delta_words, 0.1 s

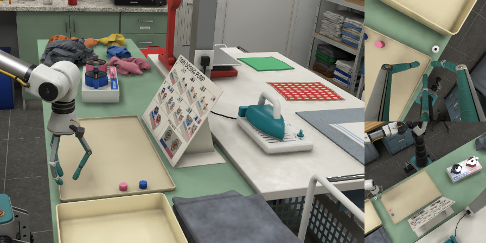R -283 679 1115, -1 100 1, -97 -1 -22, 37, tips 0 -25 199, 22 12 199, -21 12 200. Base. Camera 752, 3 40 92, 100 -7 0

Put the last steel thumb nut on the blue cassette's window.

R right 4 down 20 near 51 ccw 7 tipright 1 open 1t500501501i500500500m500500500
